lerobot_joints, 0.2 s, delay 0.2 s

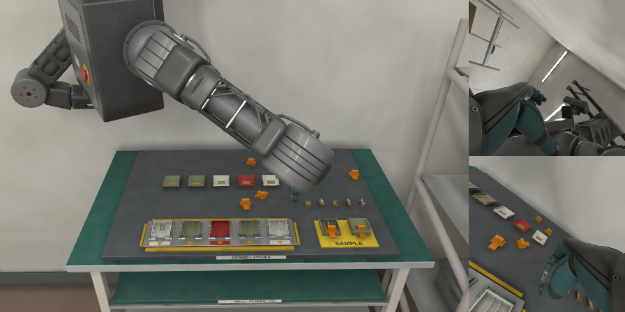R joints 48 64 -90 103 80 -23 -29, 420 -229 91, 0 0 -100, 49 87 0, 16, tips 15 25 124, 15 70 125, 6 43 71, -10 40 64. L joints -54 13 -7 138 155 -81 13, 146 147 518, -40 -20 90, -79 57 -22, 96, tips 15 12 123, 21 -106 124, 4 -106 125, -13 -107 122. Torso joints 566. Base. Camera -232 -989 873, 42 73 -54, 87 -50 0
{"right_j1.pos": 47.8, "right_j2.pos": 63.8, "right_j3.pos": -90.4, "right_j4.pos": 102.9, "right_j5.pos": 80.1, "right_j6.pos": -23.0, "right_j7.pos": -28.9, "right_grip.pos": 17, "right_thumb_x.pos": 15.2, "right_thumb_y.pos": 25.3, "right_thumb_z.pos": 124.3, "right_index_x.pos": 15.2, "right_index_y.pos": 69.6, "right_index_z.pos": 125.4, "right_middle_x.pos": 6.3, "right_middle_y.pos": 43.4, "right_middle_z.pos": 71.2, "right_ring_x.pos": -9.8, "right_ring_y.pos": 40.4, "right_ring_z.pos": 63.7, "left_j1.pos": -54.4, "left_j2.pos": 12.6, "left_j3.pos": -6.7, "left_j4.pos": 138.2, "left_j5.pos": 154.5, "left_j6.pos": -80.6, "left_j7.pos": 12.6, "left_grip.pos": 100, "left_thumb_x.pos": 15.1, "left_thumb_y.pos": 12.0, "left_thumb_z.pos": 123.1, "left_index_x.pos": 21.1, "left_index_y.pos": -105.7, "left_index_z.pos": 124.2, "left_middle_x.pos": 4.0, "left_middle_y.pos": -106.2, "left_middle_z.pos": 125.3, "left_ring_x.pos": -12.5, "left_ring_y.pos": -106.9, "left_ring_z.pos": 121.5, "t1.pos": 565.8, "forward.pos": 0.0, "left.pos": 0.0, "turn_left.pos": 0.0}

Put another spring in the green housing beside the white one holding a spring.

{"right_j1.pos": 38.2, "right_j2.pos": 69.9, "right_j3.pos": -88.7, "right_j4.pos": 116.0, "right_j5.pos": 53.9, "right_j6.pos": -20.2, "right_j7.pos": -6.6, "right_grip.pos": 13, "right_thumb_x.pos": 15.3, "right_thumb_y.pos": 27.0, "right_thumb_z.pos": 123.5, "right_index_x.pos": 15.4, "right_index_y.pos": 67.0, "right_index_z.pos": 124.5, "right_middle_x.pos": 6.2, "right_middle_y.pos": 43.4, "right_middle_z.pos": 71.5, "right_ring_x.pos": -9.9, "right_ring_y.pos": 40.4, "right_ring_z.pos": 64.1, "left_j1.pos": -54.5, "left_j2.pos": 12.6, "left_j3.pos": -6.7, "left_j4.pos": 138.2, "left_j5.pos": 154.5, "left_j6.pos": -80.6, "left_j7.pos": 12.7, "left_grip.pos": 100, "left_thumb_x.pos": 15.0, "left_thumb_y.pos": 11.9, "left_thumb_z.pos": 123.1, "left_index_x.pos": 21.1, "left_index_y.pos": -105.6, "left_index_z.pos": 124.2, "left_middle_x.pos": 4.0, "left_middle_y.pos": -106.2, "left_middle_z.pos": 125.3, "left_ring_x.pos": -12.6, "left_ring_y.pos": -106.9, "left_ring_z.pos": 121.5, "t1.pos": 565.7, "forward.pos": -0.1, "left.pos": 0.1, "turn_left.pos": 0.0}
